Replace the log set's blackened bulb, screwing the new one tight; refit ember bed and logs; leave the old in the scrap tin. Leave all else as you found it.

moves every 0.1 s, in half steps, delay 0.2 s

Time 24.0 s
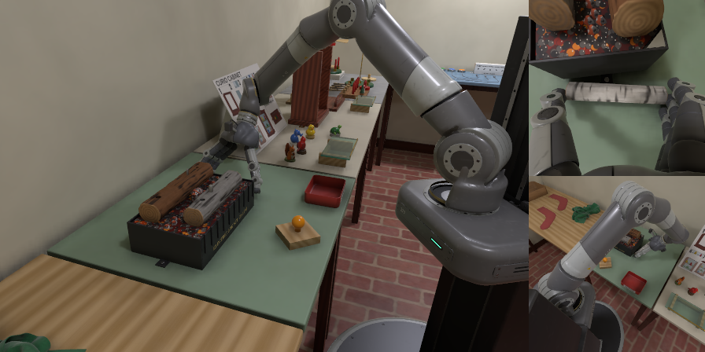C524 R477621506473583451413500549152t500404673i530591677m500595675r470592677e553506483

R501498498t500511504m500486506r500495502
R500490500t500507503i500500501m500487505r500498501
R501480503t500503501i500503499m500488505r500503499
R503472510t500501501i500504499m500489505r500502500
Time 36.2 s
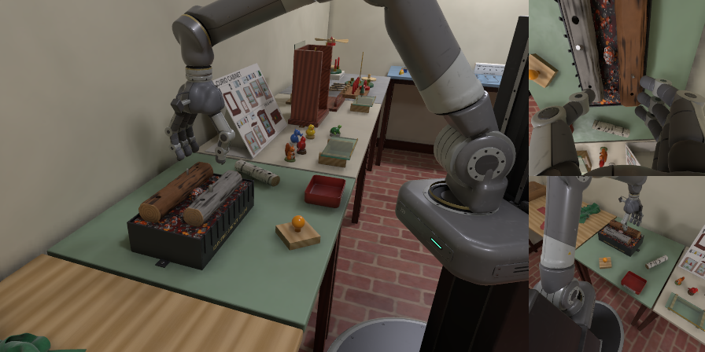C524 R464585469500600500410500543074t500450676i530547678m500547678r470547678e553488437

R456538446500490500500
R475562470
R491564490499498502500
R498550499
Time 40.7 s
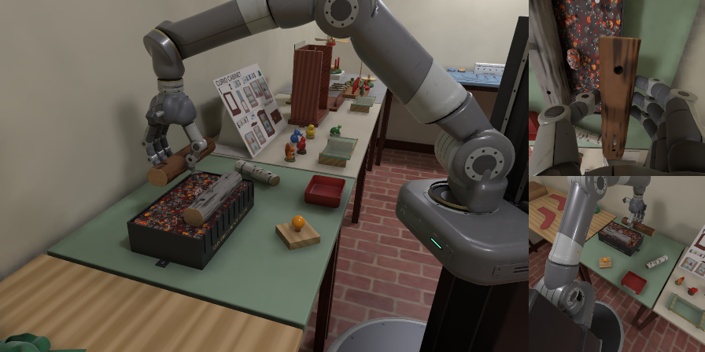C524 R448593478500600500406500533050t500462675i530535678m500535678r470535678e538501444

R495512602
R495528594
R497558567
R498584535
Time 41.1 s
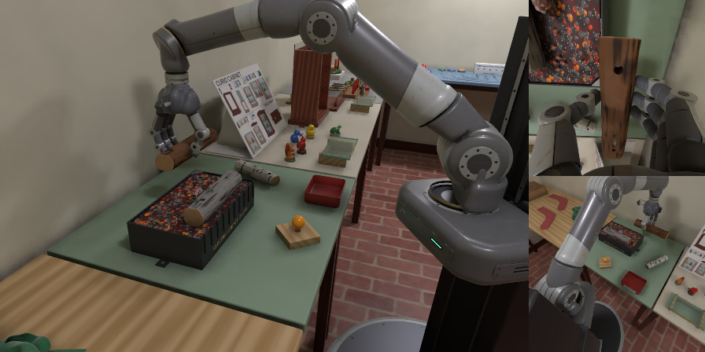C524 R446594501500600500406500533050t500462675i530535678m500535678r470535678e533510456

R498586512
R500572500
R501552498
R499534497
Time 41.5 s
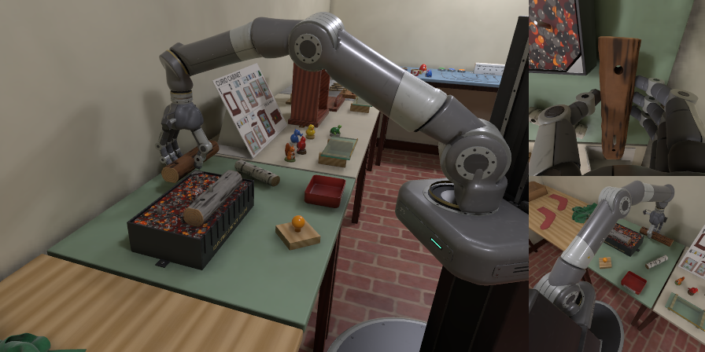C524 R446611511500600500406500533050t500462675i530535678m500535678r470535678e529520463

R500522500
R503516499
R500508500
hold
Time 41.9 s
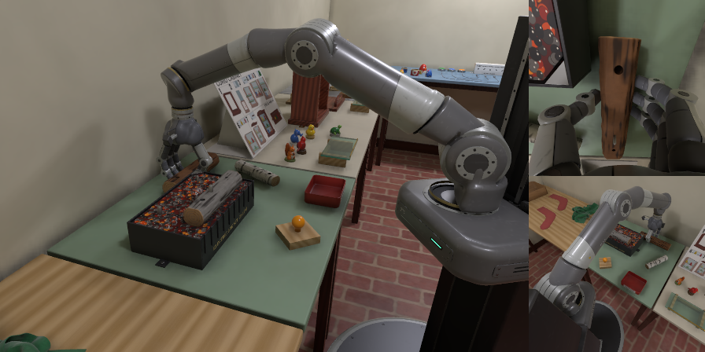C524 R446620511500600500406500533050t500462675i530535678m500535678r470535678e528522463

R500498500
hold
R501500498t500519496i500489498m500489498r500489498
R501498498t500506499i500496500m500496500r500496500
Rt500499500i500501500m500501500r500501500
R500496500t500498500i500502500m500502500r500502500
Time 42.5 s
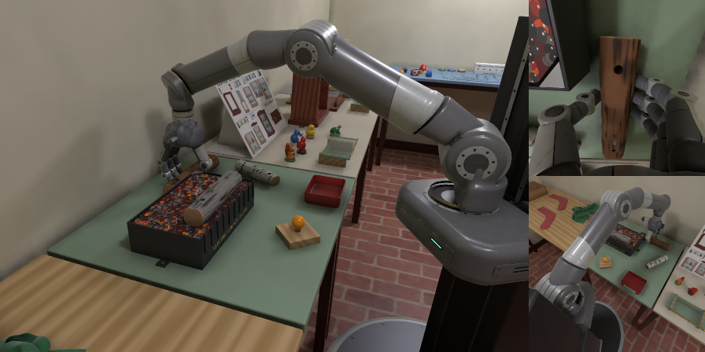C524 R446621511500600500406500533050t500462675i530535678m500535678r470535678e528523463

Rt500497500i500503500m500503500r500503500
R500494500t500497500i500504500m500504500r500504500
R500492500t500494500i500506500m500506500r500506500
R500486500t500495500
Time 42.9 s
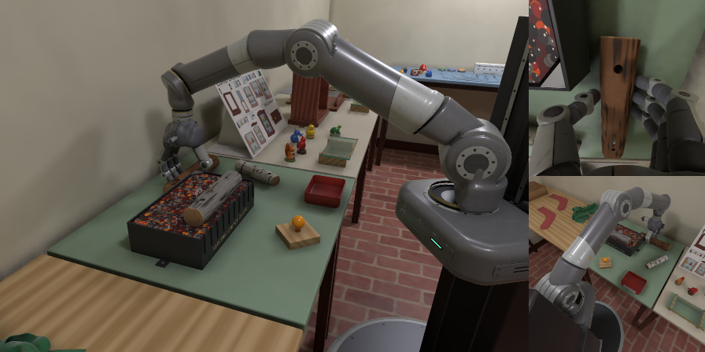C524 R446621511500600500406500533055t500459676i530538678m500538678r470538678e528523463

R502476501
R503452499r500502500
R502430494
R504412482
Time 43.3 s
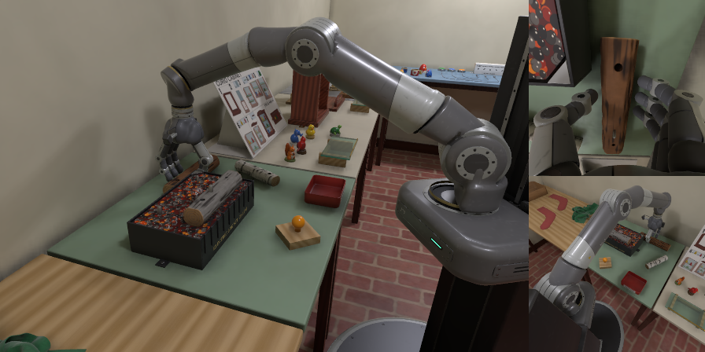C524 R446618511500600500406500533065t500454676i530543678m500543678r470543678e528521463

R510406467
R517414447
R524430428
R528454412
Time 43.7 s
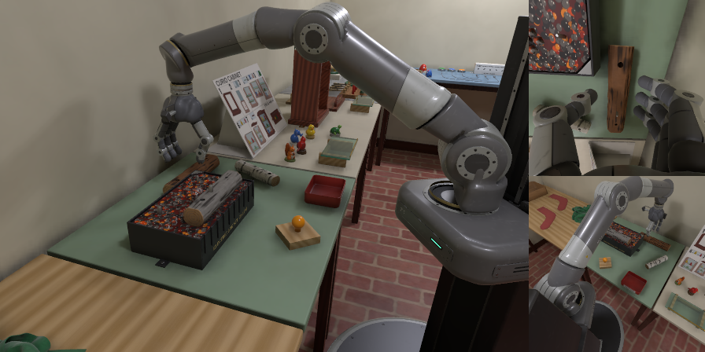C524 R447599507499600500406499533066t500454676i530543678m500543678r470544678e533513460

R531474403
R533488399
R533496399
R531500398
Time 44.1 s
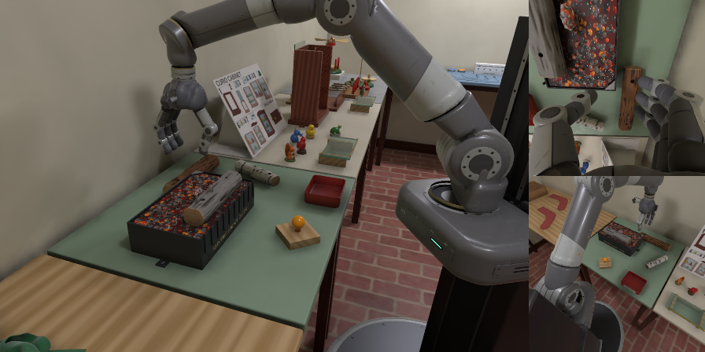C524 R453588489499600501406499533066t500454676i530543678m500543678r470544678e542498448

R531500397
R533500397
R533500397
R533500399
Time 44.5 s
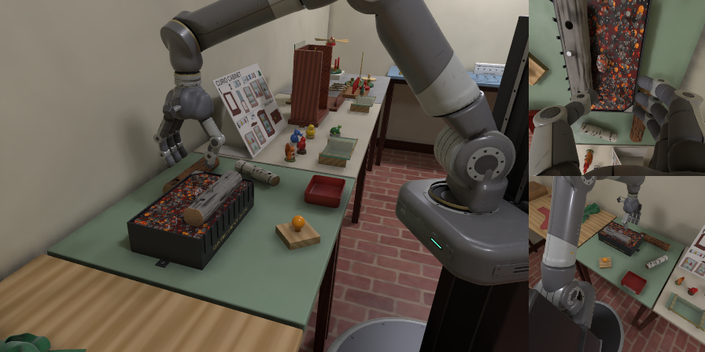C524 R460588466499600501406499533066t500454676i530543678m500543678r470544678e551489438

R529504402
R524526423
R517550449
R509556476
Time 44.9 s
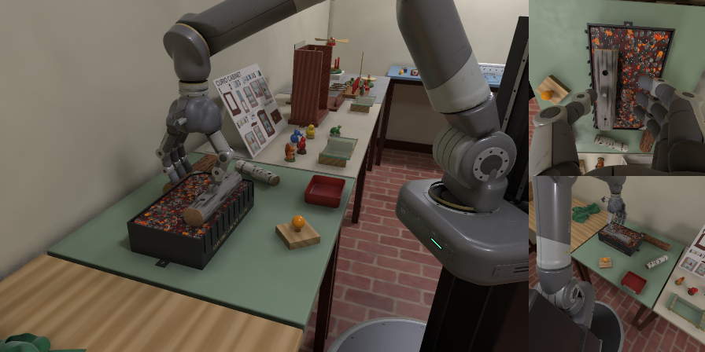C524 R467588443499600501406499533066t500454676i530543678m500543678r470544678e559484430

R503548492
R500536500
R499526502
R500512500
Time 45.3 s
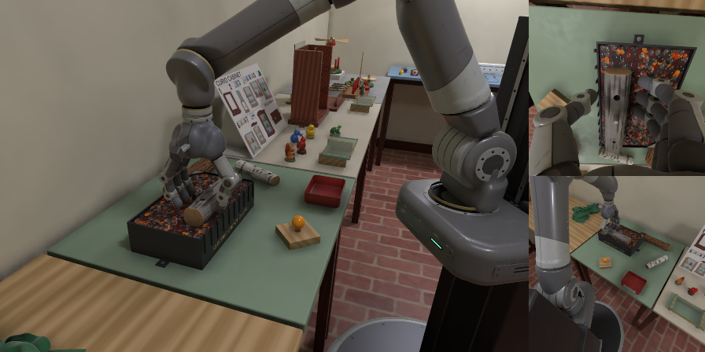C524 R470599436500600501406500533066t500454676i530543678m500543678r470544678e557485427

R500504500
hold
hold
hold
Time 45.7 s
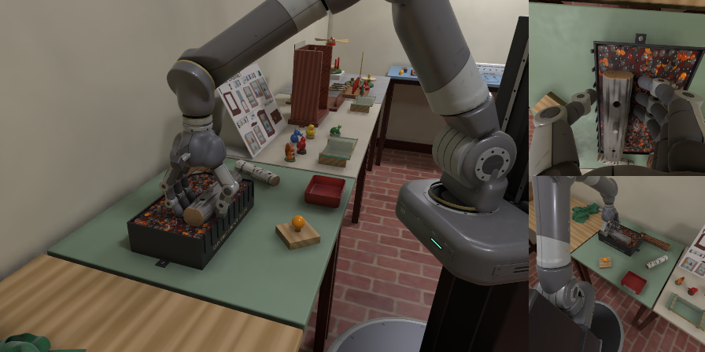C524 R470603436500600500406500533066t500454676i530543678m500543678r470544678e556486427

Rt500505500i500495500m500495500r500495500
hold
Rt500505500i500495500m500495500r500495500
Rt500505500i500494500m500495500r500495500
Rt500505500i500494500m500495500r500495500
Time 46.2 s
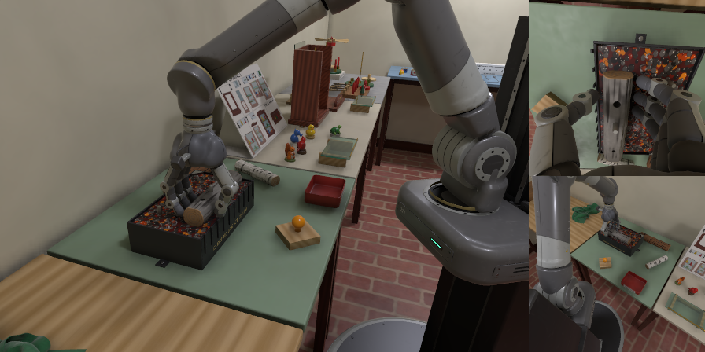C524 R470603436500600500406500533059t500457676i530540678m500540678r470540678e556486427

Rt500505500i500494500m500495500r500495500
Rt500505500i500494500m500495500r500495500
Rt500505500i500494500m500495500r500495500
Rt500505500i500494500m500495500r500495500
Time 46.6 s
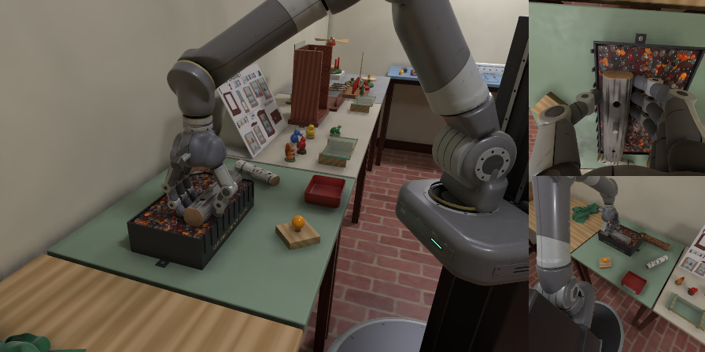C524 R470603436500600500406500533049t500462676i530534678m500534678r470535678e556486427

Rt500501500i500498500m500499500r500499500
Rt500510497i500495498m500495498r500495498
Rt500519494i500490496m500491497r500490497
Rt500526491i500486495m500487496r500487496
Ri500486496
R500494500m500487497r500487497
R500484500
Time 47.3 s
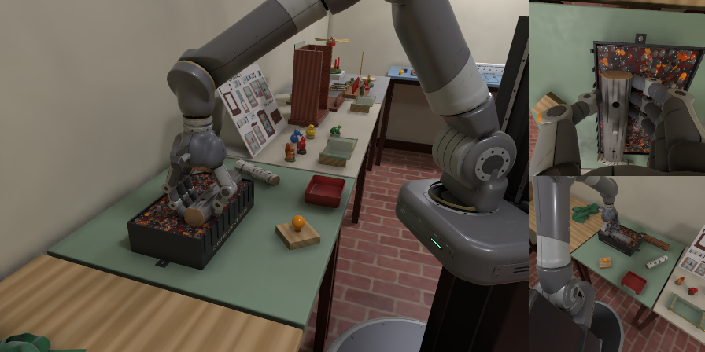C524 R470603436500600500406500533042t500466675i530531678m500531678r470531678e556486427

R500472500
R500464500
R500462500
R500470500
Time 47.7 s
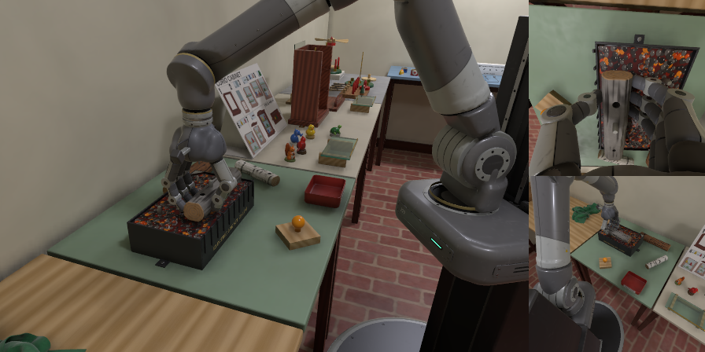C524 R470599436500600500406500533042t500466675i530531678m500531678r470531678e557485428

R500482500
R500492500
hold
R500498500
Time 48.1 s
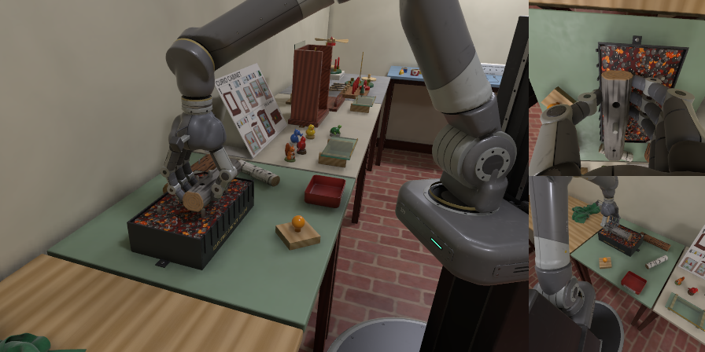C524 R470593436500600500406500533042t500466675i530531678m500531678r470531678e559484428

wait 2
R500490500
R497478497500498500500
R485466484500492500500
R469462467501482498500
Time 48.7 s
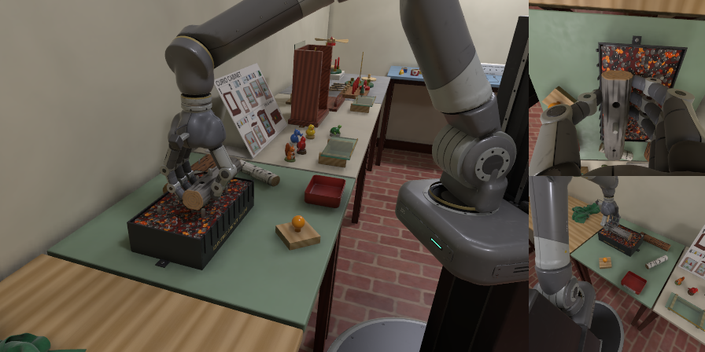C524 R469592436500600500406500533042t500466675i530531678m500531678r470531678e560483428

R452476451503472499500
R441492440502468501500
R436498436500466500500
R436498436500464500500
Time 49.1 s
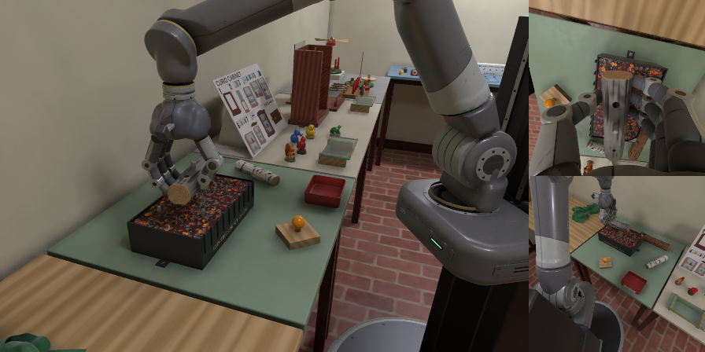C524 R461586428500600500402500517042t500466675i530531678m500531678r470531678e557485426

R437500434500464500500
R437502434500464500500
R436508436500464500500
R437518439501464503500
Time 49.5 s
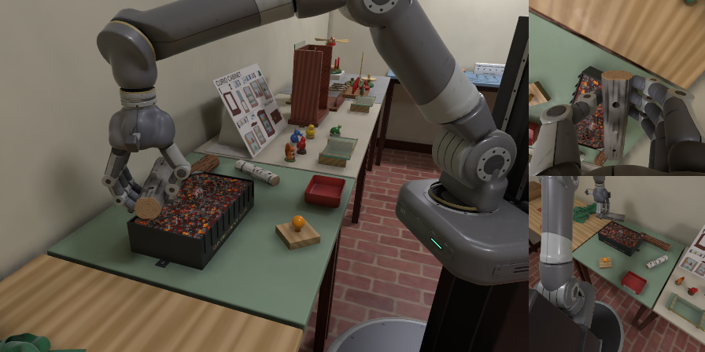C524 R447586413501600500401501490042t500466675i530531678m500531678r470531678e545495422

R443540441501468503500
R451564448499474502500
R467586467499482502500
R482596485499490502500
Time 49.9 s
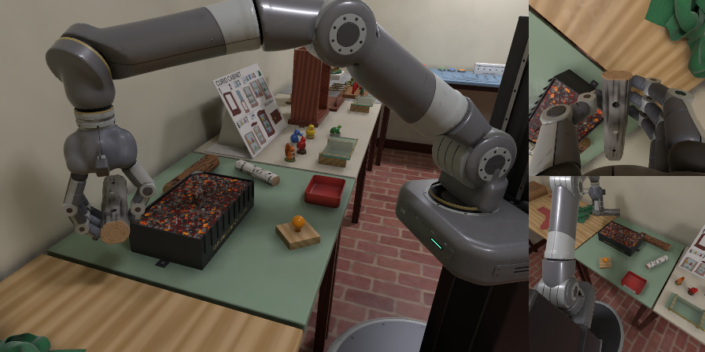C524 R434592400501600501407501464042t500466675i530531678m500531678r470531678e532510417

R493586495
R497574501
R501552503
R501534503
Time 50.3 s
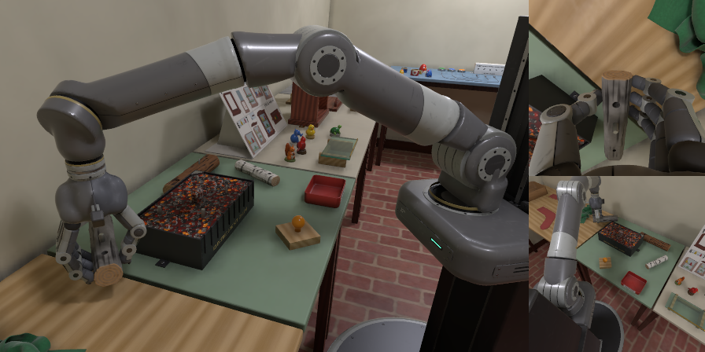C524 R430612396501600500409501458042t500466675i530531678m500531678r470531678e525521415

R502524501
R500518500
R500508500
hold
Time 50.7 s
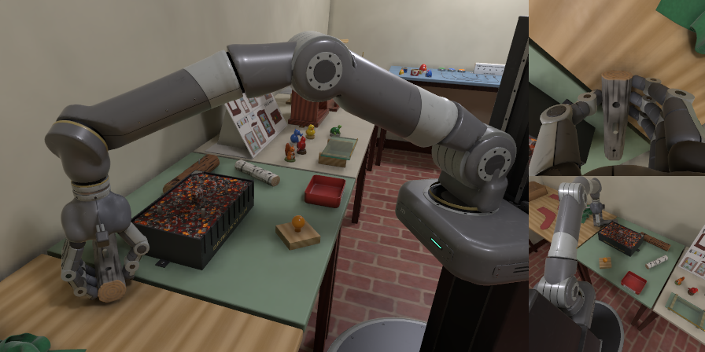C524 R430620396500600500409500458042t500466675i530531678m500531678r470531678e523524415

hold
Rt500512497i500493498m500493498r500493498
Rt500501500i500499500m500499500r500499500
R500496500t500499500i500502500m500502500r500502500
Rt500498500i500503500m500503500r500503500
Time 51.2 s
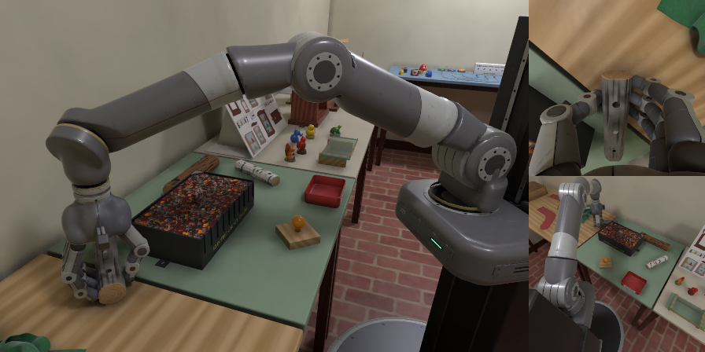C524 R430621396500600500409500458042t500465675i530531678m500531678r470532678e523524415

R500496500t500497500i500504500m500504500r500504500
R500492500t500494500i500508500m500507500r500507500
R500484500t500494500i500506500
R502474501t500497500r500504500
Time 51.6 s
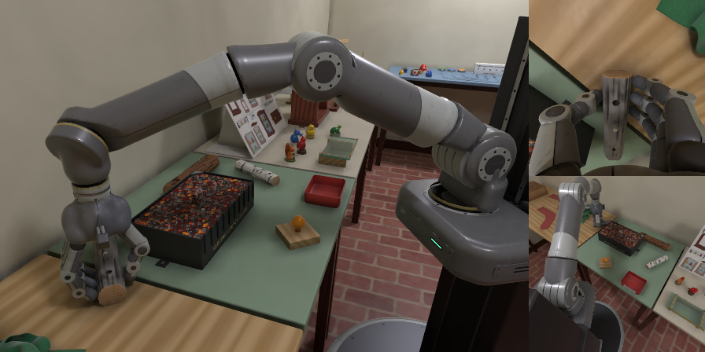C524 R430620396500600500409500458048t500463676i530534678m500534678r470534678e523524415

R501454503
R502432505500502500500
R511414517500506500500
R521408531500512500500
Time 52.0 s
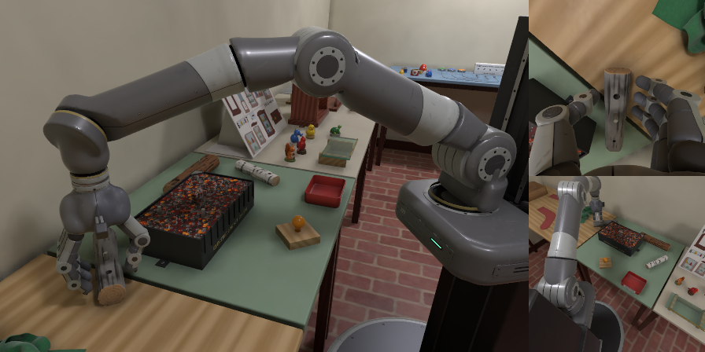C524 R430614397500600500409500458058t500458676i530539678m500540678r470540678e525521415

R529418553500520500500
R540438570501526498500
R548462584499532497500
R552480589499534497500
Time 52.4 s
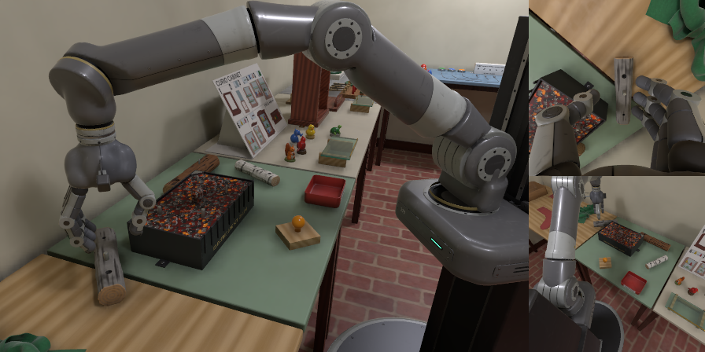C524 R434595403499600500406499467058t500458676i530540678m500540678r470540678e531510418

R554492592501534498500
R556498593500536500500
R556500593500536500500
R554500592501534498500
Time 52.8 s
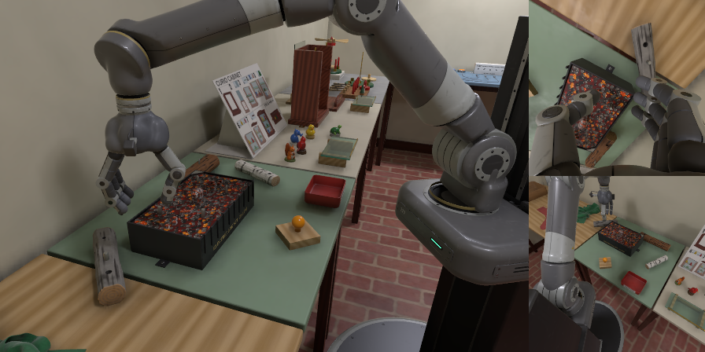C524 R446590423500600500400500492058t500458676i530540678m500540678r470540678e542497425

R554500592501534498500
R551506587501534498500
R541526568501526498500
R526550546501516498500
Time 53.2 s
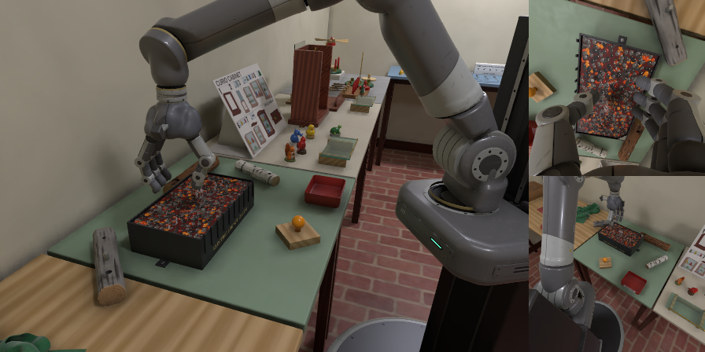C524 R458590443499600500402500519058t500458676i530540678m500540678r470540678e551489431

R511554521502508501500
R504546506
R501536498500500500500
R498528499
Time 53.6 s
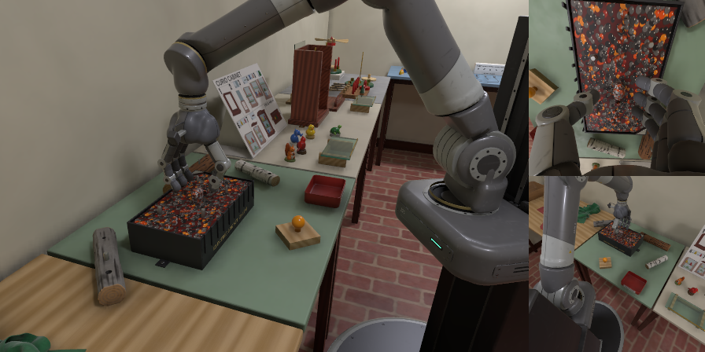C524 R464599455500600500406500533058t500458676i530540678m500540678r470540678e552488434

R500514500
hold
hold
hold
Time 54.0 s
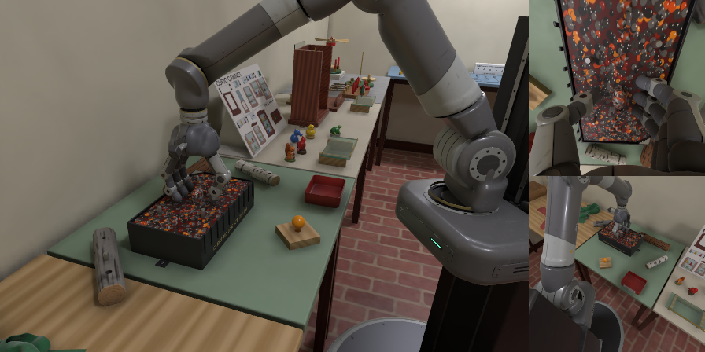C524 R464605454500600500406500533058t500458676i530540678m500540678r470540678e550490434

hold
Rt500506502m500496502
Rt500510500m500491499
Rt500510500
Rt500512499m500491498
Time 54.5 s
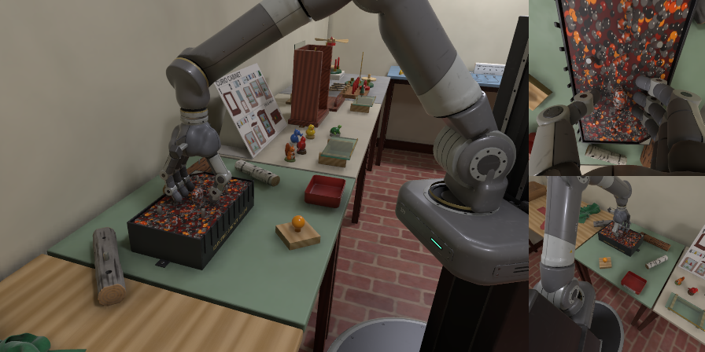C524 R465605454500600500406500533055t500460676i530540678m500538679r470540678e550490434

Rt500511499m500492498
Rt500511499m500493499
Rt500511498m500493499
R500500500t500510498m500493499
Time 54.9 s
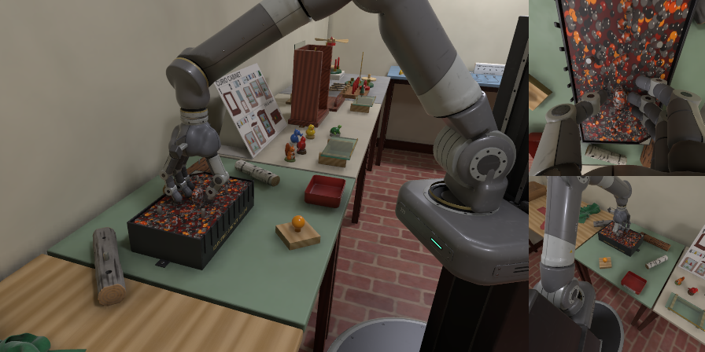C524 R465605454500600500406500533031t500473676i530540678m500528677r470540678e550490434

Rt500510498
Rt500509499
hold
Rm500494498
Rm500493498
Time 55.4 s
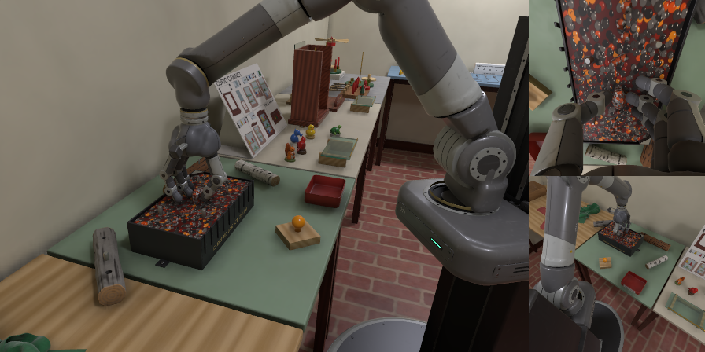C524 R465605454500600500406500533021t500482675i530540678m500526677r470540678e550490434

R500492500m500492498
R500480500
R500466500
R500458500
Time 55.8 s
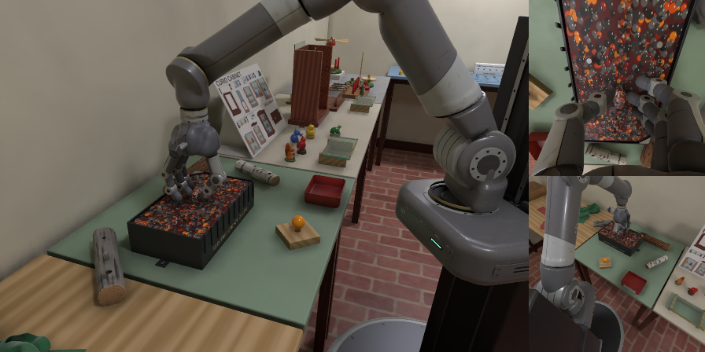C524 R465604454500600500406500533021t500483676i530540678m500527677r470540678e550490434

R500462500
R500472500
R500484500
hold
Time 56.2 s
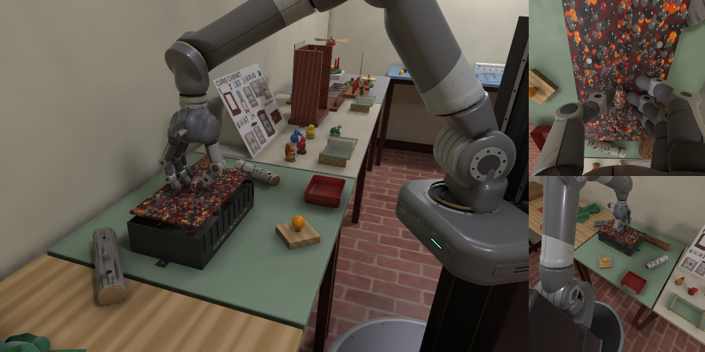C524 R465596454500600500406500533021t500483676i530540678m500527677r470540678e553488434

hold
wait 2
R505498491
R512498479
R523496460
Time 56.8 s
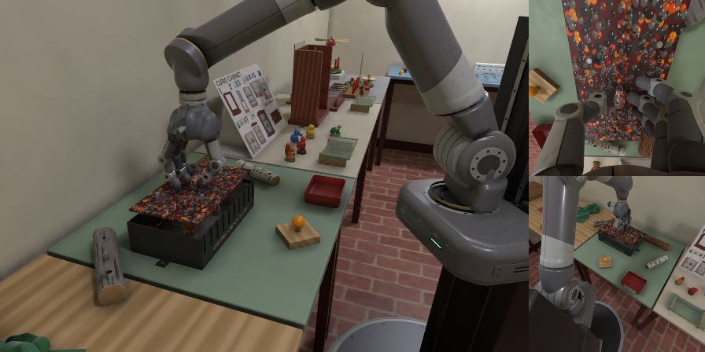C524 R465595454500600500406500533021t500483676i530540678m500527677r470540678e553487434

R533496444
R541496428
R548498415
R552498410
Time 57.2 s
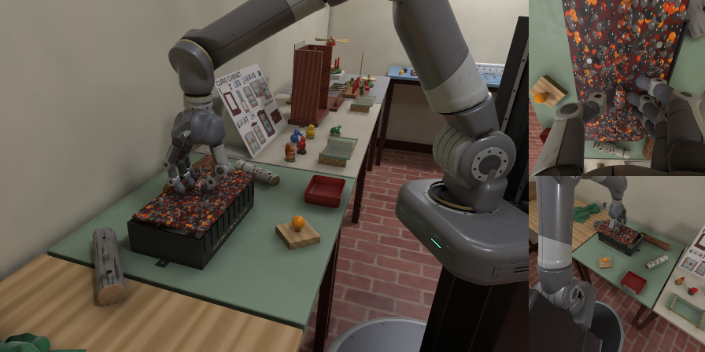C524 R469595446500600500406500533021t500483676i530540678m500527677r470540678e558484431

R552498410
R552496410
R552496410
R552498410
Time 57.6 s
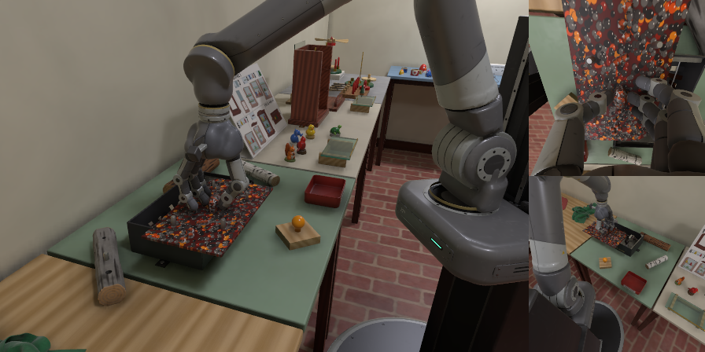C524 R480595427500600500406500533021t500483676i530540678m500527677r470540678e568479426

R552500410
R549506412
R547518419
R530550447
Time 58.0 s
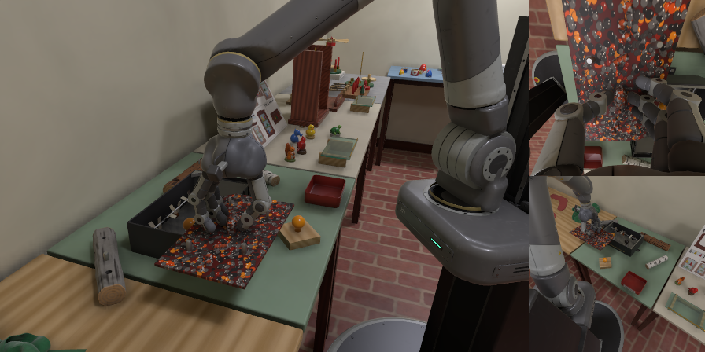C524 R492595407500600500406500533021t500483676i530540678m500527677r470540678e576476423

R515580476
R505584493
R500570500
R499548502
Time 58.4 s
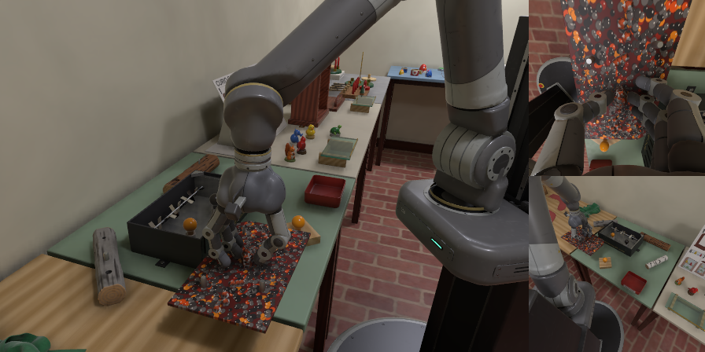C524 R499606394500600500406500533021t500483676i530540678m500527677r470540678e574478418

R502532501
R502522501
R500516500
hold
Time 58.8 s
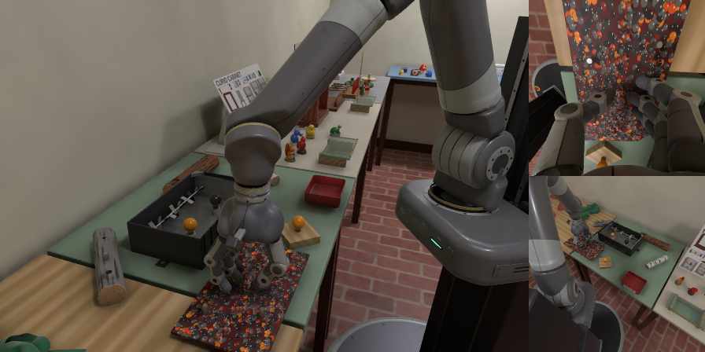C524 R499619394500600500406500533021t500483676i530540678m500527678r470540678e567481415

R500500500
hold
hold
Rt500493499i500494500m500506500r500494500
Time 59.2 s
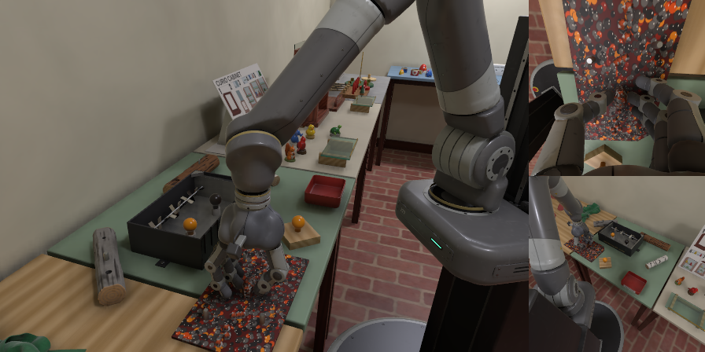C524 R499621394500600500406500533021t500483676i530540678m500527677r470540678e566482415

Rt500495498i500496501m500505499r500496501
Rt500495498r500496501
Rt500493499i500496501m500505500r500496501
R500502500t500490501i500495500m500503501r500495500
Rt500488502i500495500r500494500
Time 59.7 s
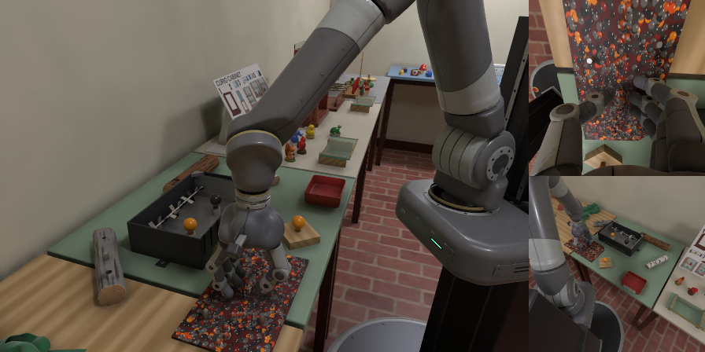C524 R499621394500600500406500533029t500479674i530536679m500531677r470536679e566482415

Ri500494500r500494500
Ri500494500r500494500
Ri500494500r500494500
Ri500494499r500494499
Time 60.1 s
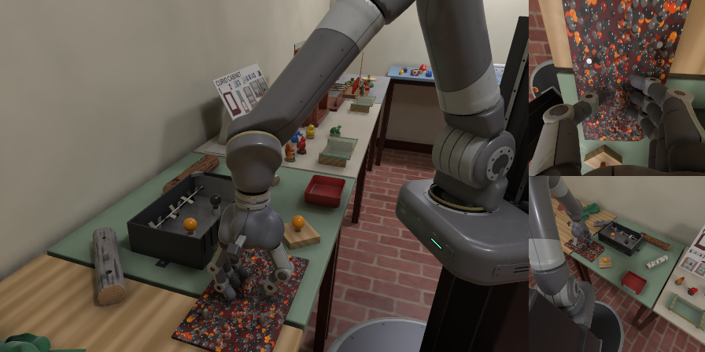C524 R499621394500600500406500533043t500468675i530530679m500535678r470530679e566482415

Ri500494499r500494499
Ri500494499r500494499
R500498500
R500488500i500497500
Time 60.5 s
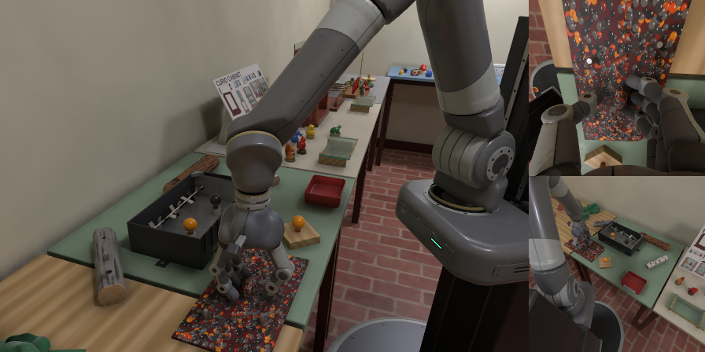C524 R499621394500600500406500533045t500466676i530523678m500535678r470523679e566482415

R499474502
R499452504500502500500
R497432508500510500500
R494420521500530500500
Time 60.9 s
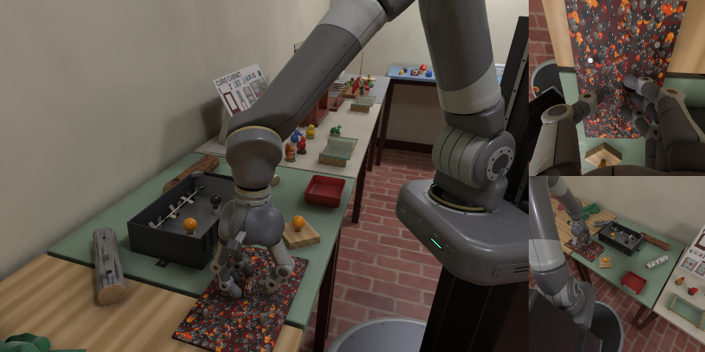C524 R499619394500600500406500533045t500466676i530519678m500534678r470519678e567481415

R488420538500550500500
R481436551501568498500
R479458558501580498500
R477478562500584500500
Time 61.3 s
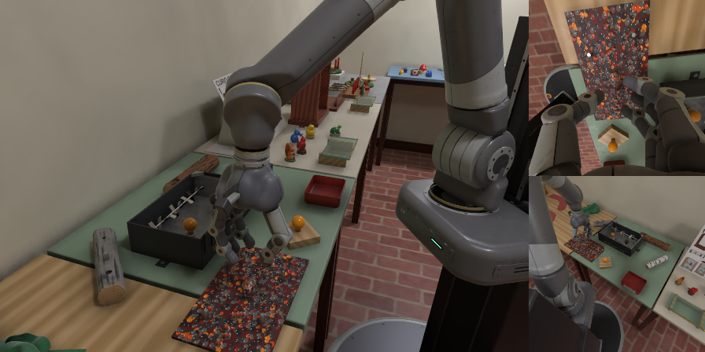C524 R498602399499600500415499553045t500466676i530519678m500534678r470519678e576477420

R479490565500586500500
R477498562500586500500
R477500562500586500500
R477500562502584501500
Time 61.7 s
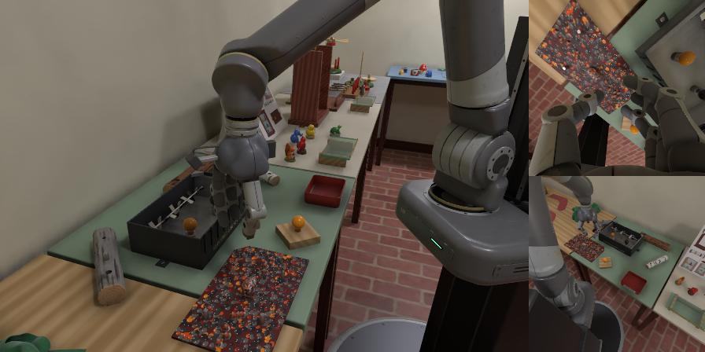C524 R493596412500600500464500593045t500466676i530519678m500534678r470519678e577476422

R479500563502584501500
R477500562500586500500
R477500562500586500500e476512489
R479500563500584500500
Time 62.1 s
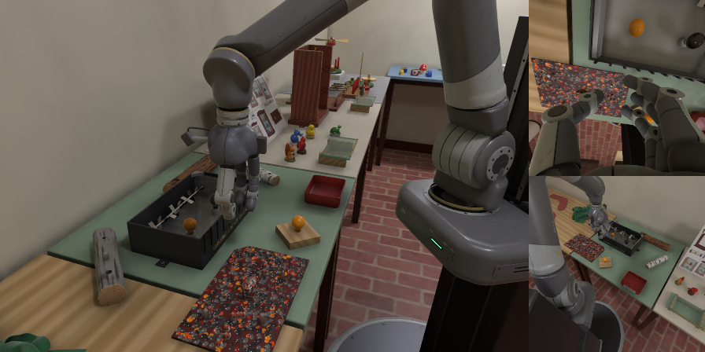C524 R488596426500600500529500596045t500466676i530519678m500534678r470519678e573477422

R478500560502584501500
R479500565502586501500
R479500563500586500500
R477500562500584500500
